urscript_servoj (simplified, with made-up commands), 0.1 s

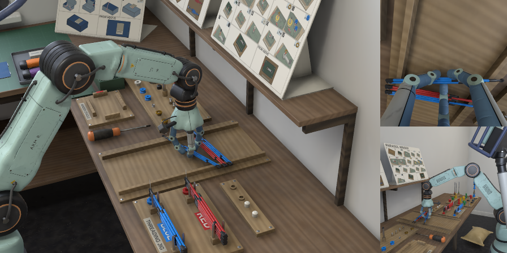R joints -15 18 85 -5 63 -66, 526 126 23, 1 -1 -100, 13 99 -1, 20, tips 0 -15 147, 14 8 147, -19 11 148. Torso joints 25. Base. Camera 73 -1149 952, 29 80 -53, 93 -36 -4
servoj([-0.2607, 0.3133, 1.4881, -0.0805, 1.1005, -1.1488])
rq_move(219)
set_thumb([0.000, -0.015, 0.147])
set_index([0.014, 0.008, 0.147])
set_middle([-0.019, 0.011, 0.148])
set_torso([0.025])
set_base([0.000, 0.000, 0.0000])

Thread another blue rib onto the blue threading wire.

rq_move(246)
set_thumb([0.000, -0.010, 0.146])
set_index([0.013, 0.007, 0.145])
set_middle([-0.014, 0.008, 0.146])
